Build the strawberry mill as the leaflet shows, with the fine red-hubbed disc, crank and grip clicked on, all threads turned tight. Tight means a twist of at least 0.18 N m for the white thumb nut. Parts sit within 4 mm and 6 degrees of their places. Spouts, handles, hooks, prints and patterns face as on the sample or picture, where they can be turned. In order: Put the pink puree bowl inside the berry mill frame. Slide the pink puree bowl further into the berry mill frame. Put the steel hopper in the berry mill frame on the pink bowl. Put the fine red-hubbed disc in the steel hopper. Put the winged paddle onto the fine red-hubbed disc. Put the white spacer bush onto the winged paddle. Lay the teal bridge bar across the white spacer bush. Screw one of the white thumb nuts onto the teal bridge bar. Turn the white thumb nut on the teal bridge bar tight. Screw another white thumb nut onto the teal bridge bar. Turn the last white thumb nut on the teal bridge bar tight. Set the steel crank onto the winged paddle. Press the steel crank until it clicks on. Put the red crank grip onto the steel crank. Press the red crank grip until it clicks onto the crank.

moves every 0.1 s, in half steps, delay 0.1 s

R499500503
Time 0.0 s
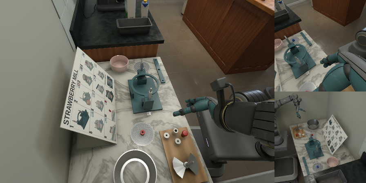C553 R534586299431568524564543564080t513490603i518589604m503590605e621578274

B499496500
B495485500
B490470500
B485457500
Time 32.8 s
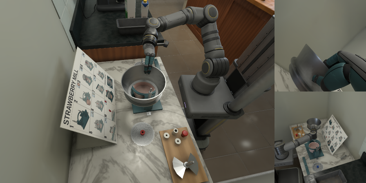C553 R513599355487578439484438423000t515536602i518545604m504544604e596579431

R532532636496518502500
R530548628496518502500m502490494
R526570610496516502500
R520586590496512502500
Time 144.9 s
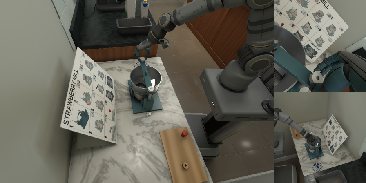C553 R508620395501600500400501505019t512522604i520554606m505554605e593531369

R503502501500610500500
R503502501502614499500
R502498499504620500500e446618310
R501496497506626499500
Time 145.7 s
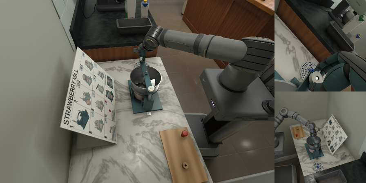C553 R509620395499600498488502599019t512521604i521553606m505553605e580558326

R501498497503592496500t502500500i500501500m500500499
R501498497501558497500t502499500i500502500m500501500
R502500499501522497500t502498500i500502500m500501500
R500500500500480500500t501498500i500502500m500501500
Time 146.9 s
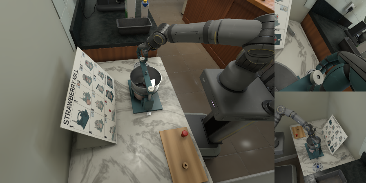C553 R509621395502600498437502577035t513515604i520563605m505563605e585547332

R497492499502388504500e550422667
R496486500502390504500e537456647
R496486500500384504500e517484619
R496490500500378504500
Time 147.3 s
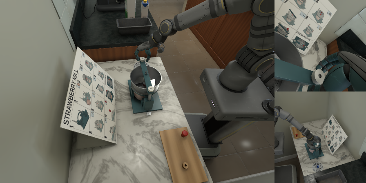C553 R509621394503600500403503523034t512516604i520563605m505563605e592532359

R496492500498374505500
R496496500497370504500
R498498501496370502500
R501502502497370499500
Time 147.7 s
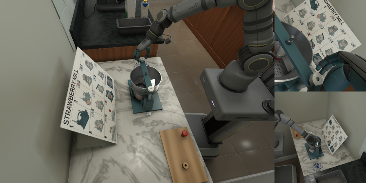C553 R508619394500600501412501453034t512516604i520563605m505562605e590534373

R503502501497370499500
R503502501497380499500t500504500i500496500m500495500
R504502503497396499500
R504500503500424500500t500499500i500496500m500495500
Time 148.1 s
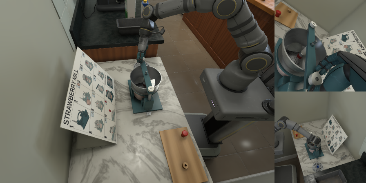C553 R508620394500600500466500406031t513517604i520561605m505560605e580545382

R503500501500456500500i500496500m500495500
R500500500500480500500i500496500m500495500
R500500500500492500500i500496500m500495500
R500500500500510500500i500496500m500500499
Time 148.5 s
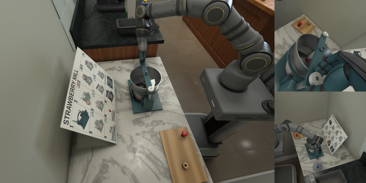C553 R509620394500600500492500400027t512516604i520556605m505555606e574553385

R500500500500536500500i500496500m500501499
R501500502500568500500i500496500
R499498503500598500500t501505500i500499500m500497500e548430467
R499498503500616500500t501511499i499497499m500494499
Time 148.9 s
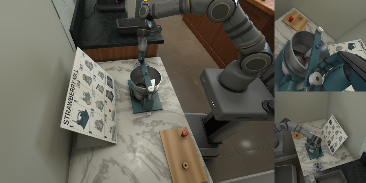C553 R509620394500600500462500408025t513516604i520553605m505555605e579546383

R499498503500626500500t501517497i499494498m500491498
R501498502500630500500t501516496i499493497m499492497
R501498502500630500500t502517495i499491497m499490496
R501500502500628500500m499489496
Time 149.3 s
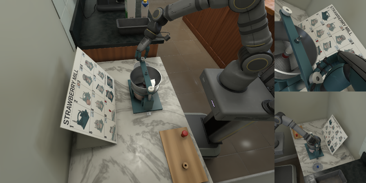C553 R508620394501600500410500457019t512520604i520552605m505553605e589535374

R502500504502626499500
R504500503502622499500
R503502501502616499500
R503502501501610502500e472532353
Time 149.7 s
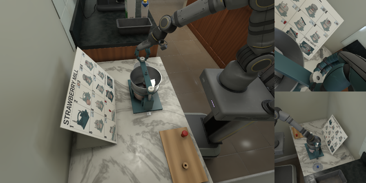C553 R508620395502600499402502519019t513522604i521553605m505554606e594531366

R503502501503612501500
R503498501504620500500
R502496499506626499500
R502494499506628499500
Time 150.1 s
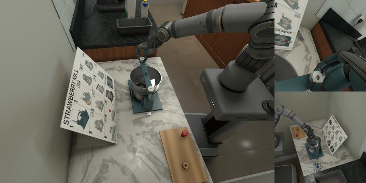C553 R509620395500600498434502575019t515521604i521553605m505553605e588539340

R501496497504630498500t499515496i498490497
R501498497504628498500t499512497i498492498m500491496
R504498498504616498500t500505499i499497499m500496498
R504498498502596499500t501500500i500501500m500500499
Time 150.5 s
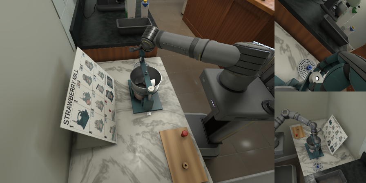C553 R509620395500600499502501600020t513521604i520553605m505553606e578562326

R504498498501564497500t502499500i500502500m500501500
Rt501498500i500502500m500501500
Rt501498500i500502500m500501500
R500500500500504500500t500495500i500506500m500505500
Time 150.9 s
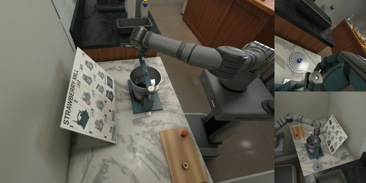C553 R509620395500600500537500593024t514519604i521556606m505556606e570570331

R500500500t499496500i500508499m500508499
Rt499498500i499506499m500506499
Rt499500500i499502500
R501500502500488500500
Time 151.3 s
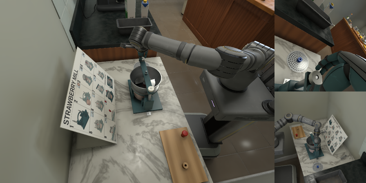C553 R509620395500600500538500592035t514516604i520563605m505563605e570570331

R499500503500464500500
R499498503498432501500e538470459
R500498500498404501500t499500500
R500498500500386500500
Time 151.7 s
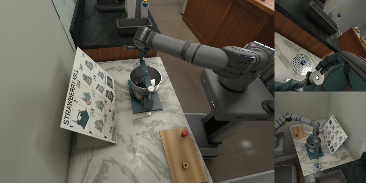C553 R509620395500600499507501600034t513516604i520563605m505563605e575566326

R501500502500376500500
R501502502502372499500
R501504502500370500500
R500502500501374502500
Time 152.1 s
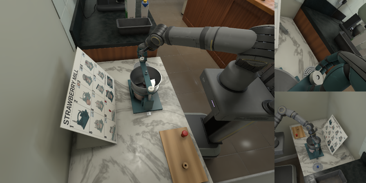C553 R509620395501600499447502585034t513516604i520563605m505563605e583552328

R500496500502382504500
R497490499502390504500e548430668
R496486500500388504500e533466642
R495486498500384504500m500499500
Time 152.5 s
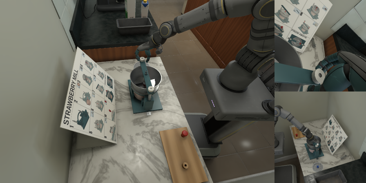C553 R509621394502600500404502526035t513516604i520563605m505564605e593531360

R494488501500376504500
R496492502497372504500
R496498502496370502500
R498500501496370502500
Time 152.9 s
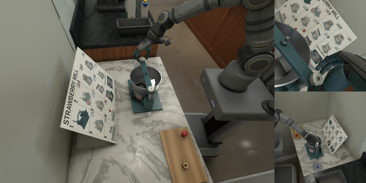C553 R509619394501600501406501465034t513516604i520563605m505563605e592533371

R501502502498370501500
R504502503497372499500t500501500i500498500m500499500
R504502503497384499500t500504500i500495500m500496500
R503502501499402498500
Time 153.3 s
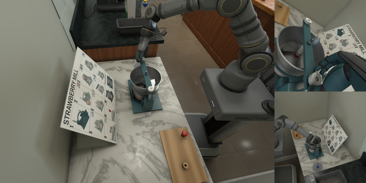C553 R508619394500600500455500411033t513516604i520562605m505562605e582543381

R503500501499434498500t500504500i500495500m500496500
R502500499500464500500t500499500i500495500m500496500
Ri500495500m500496500
Ri500495500m500496500
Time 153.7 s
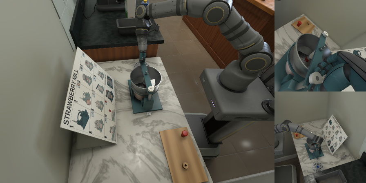C553 R509620394500600500491500400026t513518604i520555605m505557605e575553385

R500500500500518500500i500495500m500496500
R498500501500544500500i500499500m500496500
R499498503500578500500m500496500e539440474
R499498503500604500500t500502500i500497499m501500500
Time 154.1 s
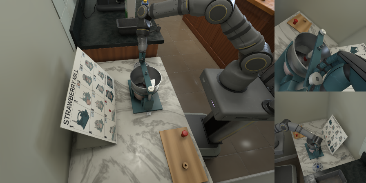C553 R509620394500600500472500404024t513517604i520553606m505553605e577548384

R499498503500620500500t500509499i499493498m500497498
R502498504500628500500t501515497i499491497m500494497
R502498504500630500500t501516496i498491497m499492497
R502498504500630500500t502516496i498491497m499492497
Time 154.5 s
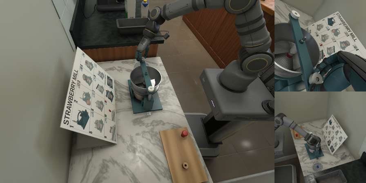C553 R508620394500600500422500438020t512520604i521551605m505553605e585539378

R502500504500628500500
R504500503502626499500m500491496
R504502503502620499500i498490496
R504502503502614499500e484512374
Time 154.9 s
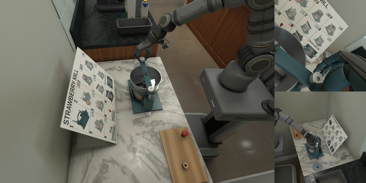C553 R508620394502600499401502516019t512522604i520552606m505555605e594531364

R504502503503610501500
R504500503504614500500
R503496501504622500500
R503494501504626500500
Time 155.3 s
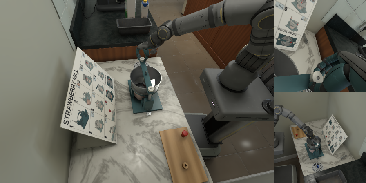C553 R508620395501600498425502567019t514522604i520553605m506554605e589536346

R502496499504630500500t499512497i498487496
R504496498504630498500e434642448
R504498498504626496500t499509498i499492498m500494498
R504498496503610496500t501503500i499499500m500499500
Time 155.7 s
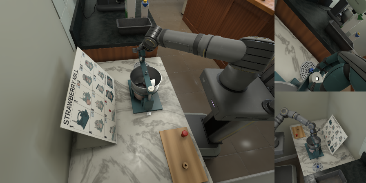C553 R508620395499600499499501600019t513521604i521552606m506554605e577563326

R504498496503586496500t501500500i499502500m500501500
R504498498502552499500t501499500i499502500m500501500
R502500499502518499500t501498499i499502499m500501499
R502498499500478500500t500497499i500502499m500502499
